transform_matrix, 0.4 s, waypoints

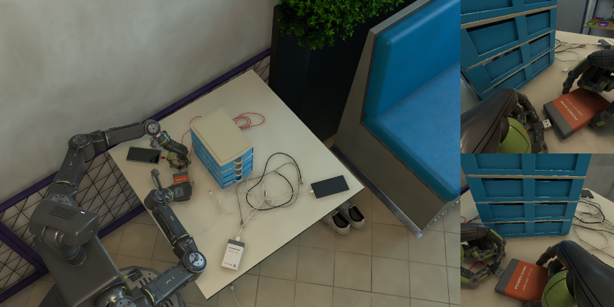R 491 188 19, 25 50 -83, 90 -43 1, 40, tips 13 10 124, 16 84 125, 6 45 63, -10 43 56, -22 42 51. L 530 266 4, -30 -43 -85, -83 56 1, 4, tips 18 -33 107, 18 -59 108, 7 -45 63, -10 -43 56, -22 -42 51. Base. Camera 157 -679 1812, 28 42 -86, 81 -59 -2
right matrix: 0.350 0.903 0.248 0.491 0.751 -0.429 0.502 0.188 0.559 0.010 -0.829 0.019; gripper: 0.040; thumb: 0.013 0.010 0.124; index: 0.016 0.084 0.125; middle: 0.006 0.045 0.063; ring: -0.010 0.043 0.056; little: -0.022 0.042 0.051
left matrix: -0.472 -0.830 -0.297 0.530 -0.708 0.557 -0.434 0.266 0.526 0.006 -0.851 0.004; gripper: 0.004; thumb: 0.018 -0.033 0.107; index: 0.018 -0.059 0.108; middle: 0.007 -0.045 0.063; ring: -0.010 -0.043 0.056; little: -0.022 -0.042 0.051
base: 0.000 0.000 0.000

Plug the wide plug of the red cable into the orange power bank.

right matrix: 0.347 0.905 0.246 0.490 0.756 -0.425 0.497 0.189 0.555 0.013 -0.832 0.015; gripper: 0.025; thumb: 0.013 0.047 0.116; index: 0.019 0.047 0.117; middle: 0.006 0.045 0.064
left matrix: -0.470 -0.817 -0.334 0.529 -0.671 0.577 -0.465 0.262 0.573 0.006 -0.820 0.004; gripper: 0.000; thumb: 0.018 -0.042 0.103; index: 0.020 -0.049 0.103; middle: 0.007 -0.044 0.063; ring: -0.010 -0.042 0.056
